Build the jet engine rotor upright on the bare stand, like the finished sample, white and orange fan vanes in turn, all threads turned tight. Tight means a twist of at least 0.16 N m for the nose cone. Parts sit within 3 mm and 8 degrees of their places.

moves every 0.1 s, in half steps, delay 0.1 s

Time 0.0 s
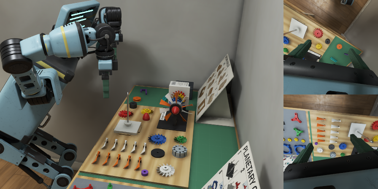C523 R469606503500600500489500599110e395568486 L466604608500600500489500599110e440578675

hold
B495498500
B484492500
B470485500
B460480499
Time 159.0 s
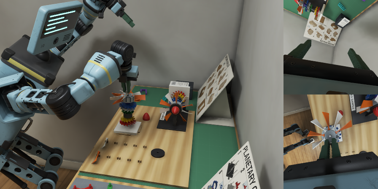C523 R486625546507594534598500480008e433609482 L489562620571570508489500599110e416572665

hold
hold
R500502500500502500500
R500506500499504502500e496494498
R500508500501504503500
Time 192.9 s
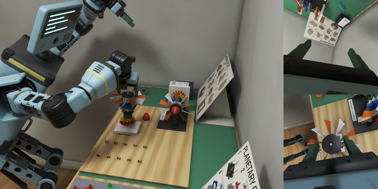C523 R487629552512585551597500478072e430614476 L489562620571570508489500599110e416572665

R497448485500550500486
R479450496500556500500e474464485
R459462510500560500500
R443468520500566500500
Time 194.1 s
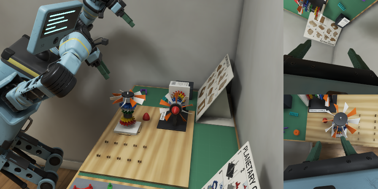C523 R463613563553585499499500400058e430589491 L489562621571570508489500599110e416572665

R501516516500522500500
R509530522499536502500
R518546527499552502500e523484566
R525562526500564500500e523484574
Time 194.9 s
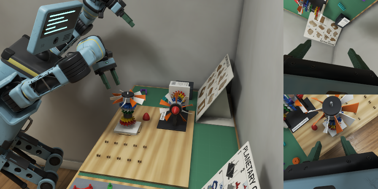C523 R472632571537585462429500430058e441589518 L489562620571570508489500599110e416572665

R539576511500572500500e517516572
R538576513500574500500e514518574
R536574514500572500500e513524576
R536572514500568500500e513534572
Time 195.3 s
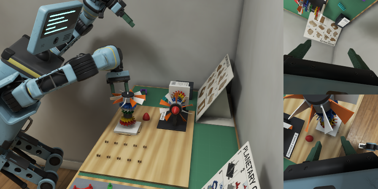C523 R480649574512585448403499477058e445593534 L489562620571570508489500599110e416572665

R533564515500562500500e507536564
R524548510500546500500e506532550
R516528508501528498500e506528528
R507512504501512498500
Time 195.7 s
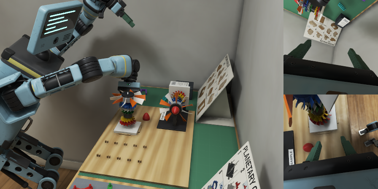C523 R486660576492584447401499515058e446599544 L489562621571570508489500599110e416572665

hold
hold
hold
B504499500
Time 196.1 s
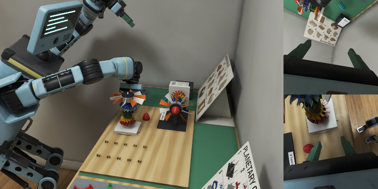C523 R487662577489585448402500520058e446601545 L489562620571570508489500599110e416572665

B516495500
B531490500
B542486500
B543486500
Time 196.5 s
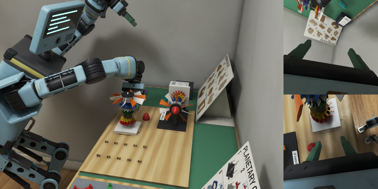C523 R492661576490585448402501520058e453601544 L494561620571570508489501599110e422572664

B536488500
B521493500
hold
hold
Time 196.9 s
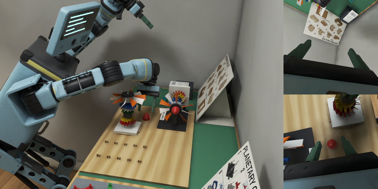C523 R510662572489585448402500520058e469601541 L513562616570571508489500599110e438572660

hold
hold
hold
hold
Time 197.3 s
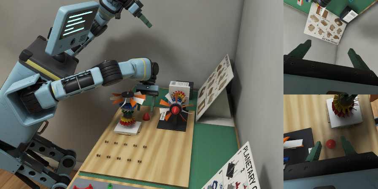C523 R508662572490585448402500520058e468601541 L511562616571570508489500599110e437572660

hold
R503512499500500500492
R506526496
R505534498
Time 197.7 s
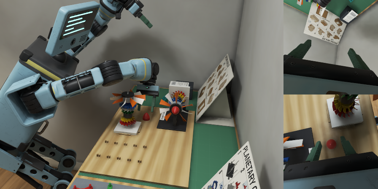C523 R509662572490585448402500520050e468602541 L511562616571570508489500599110e437572660

R503534499
R500532500
R498526499
R500516500
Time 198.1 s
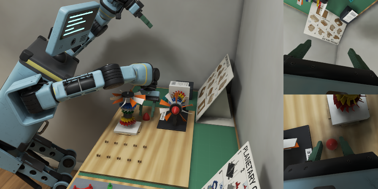C523 R509670572489585448402500520050e469605541 L511562616571570508489500599110e438572660

hold
hold
R500500500500500500460
R500500500500500500460
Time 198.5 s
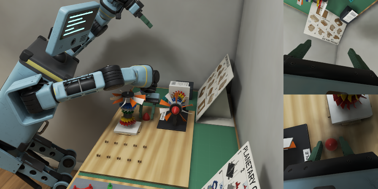C523 R509672572490585448402500520050e470607541 L511562616571570508489500599110e438572660

R500500500500500500460
R500500500500500500490
R500500500500500500490
R500500500500500500490
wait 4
R501488498500492500500
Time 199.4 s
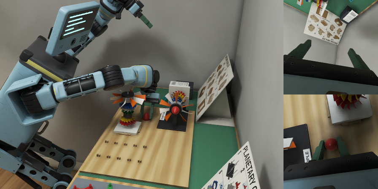C523 R509672572490585448402500520036e470607541 L511562616571570508489500599110e438572660

R503472499500482500500
R504446500500466500500
R501424503500450500500
R497406505501436498500
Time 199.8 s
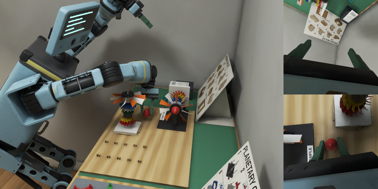C523 R510664572499585447400500501036e469602540 L511562616571570508489500599110e438572660

R493396505500430500500
R491392509500428500500
R490394511500428500500
R486396509500428500500e462440447
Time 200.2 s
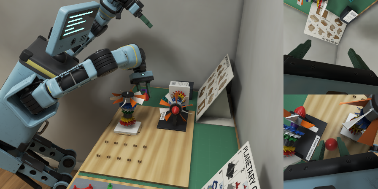C523 R508642573526585454413500451036e463587531 L511562616571570508489500599110e438572660

R481406506500428500500e470460435
R471424492500428500500e488496413
R457448474500430500500e496520394
R443474453500430500500e493540377
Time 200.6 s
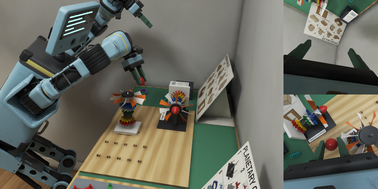C523 R502622572548585476456500410036e457580510 L511562616571570508489500599110e438572660

R431490442500430500500e481546367
R427498436500428500500e474562367
R428500434499430502500e461566370
R444504433499434502500e455570387
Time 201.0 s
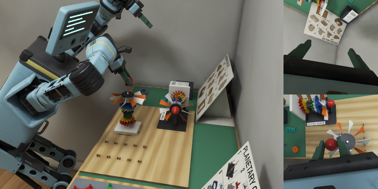C523 R488621561554584501501500400036e454589489 L511562616571570508489500599110e438572660

R465502437499440502500e454574402
R486502452499456502500
R500502469499474502500
R503500486499488502500
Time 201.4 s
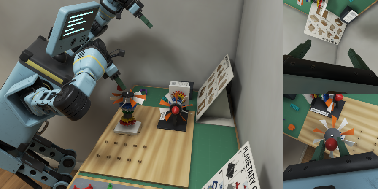C523 R482621549549585520539500408036e444603469 L511562616571570508489500599110e438572660

hold
R500500500
hold
R502502501
R512502506
R523504512
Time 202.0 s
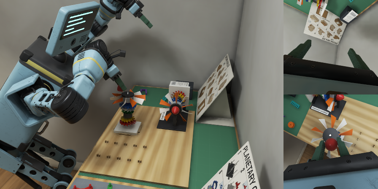C523 R482621548548585522541500409036e443604466 L511562616571570508489500599110e438572660

R531508514
R533510515
R522514509
R509516505501500498500
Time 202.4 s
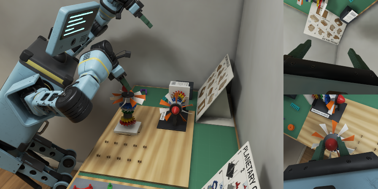C523 R488623551548585522541500409036e446605469 L511562616571570508489500599110e438572660

R502514501
R500512500
R500512500
hold
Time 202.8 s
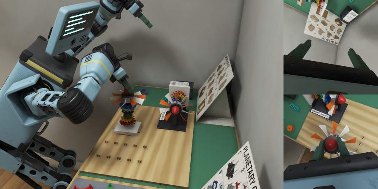C523 R489625551549585522541500409036e447606469 L511562616571570508489500599110e438572660

hold
R500500500500500500500
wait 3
R502500501500500500511
hold
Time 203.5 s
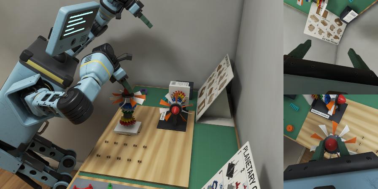C523 R489625551549585522542499409036e447606469 L511562616571570508489500599110e438572660

hold
hold
R498502499499494502500
R497504501498480504500
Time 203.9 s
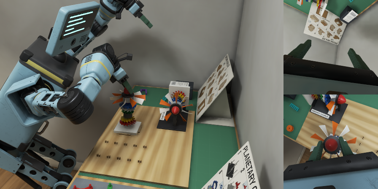C523 R489625551549585522542499409047e447606469 L511562616571570508489500599110e438572660

R495504504497460505500
R495504506494434508500
R493502505490414511500
R491502504488406510500e514510512
